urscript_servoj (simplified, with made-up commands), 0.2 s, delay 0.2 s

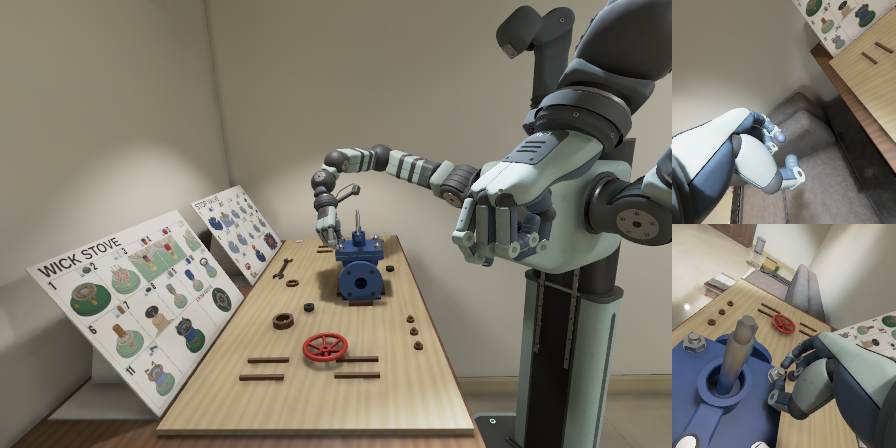R joints 140 68 46 105 49 -38 -79, 445 -267 142, -24 24 -94, 70 71 1, 7, tips 11 26 91, 15 52 91, 6 38 53, -8 36 47. L joints 158 35 29 86 44 -33 -49, 556 293 299, -1 0 -100, -98 20 1, 11, tips 14 -22 91, 14 -57 92, 5 -36 62, -8 -34 55. Torso joints 674. Base. Camera 810 483 417, -42 -88 -24, -89 44 -6
right: servoj([2.4369, 1.1953, 0.8084, 1.8239, 0.8543, -0.6688, -1.3857])
right: rq_move(234)
right: set_thumb([0.011, 0.026, 0.091])
right: set_index([0.015, 0.052, 0.091])
right: set_middle([0.006, 0.038, 0.053])
right: set_ring([-0.008, 0.036, 0.047])
left: servoj([2.7637, 0.6074, 0.5082, 1.4979, 0.7764, -0.5807, -0.8525])
left: rq_move(219)
left: set_thumb([0.014, -0.022, 0.091])
left: set_index([0.014, -0.057, 0.092])
left: set_middle([0.005, -0.036, 0.062])
left: set_ring([-0.008, -0.034, 0.055])
set_torso([0.674])
set_base([0.000, 0.000, 0.0000])

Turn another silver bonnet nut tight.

right: servoj([2.4177, 1.1373, 0.7873, 1.7678, 0.8439, -0.7627, -1.4888])
right: rq_move(198)
right: set_thumb([0.015, 0.017, 0.091])
right: set_index([0.014, 0.061, 0.091])
right: set_middle([0.006, 0.037, 0.059])
right: set_ring([-0.008, 0.034, 0.052])
left: servoj([2.7605, 0.6033, 0.5102, 1.4954, 0.7760, -0.5812, -0.8506])
left: set_index([0.014, -0.056, 0.091])
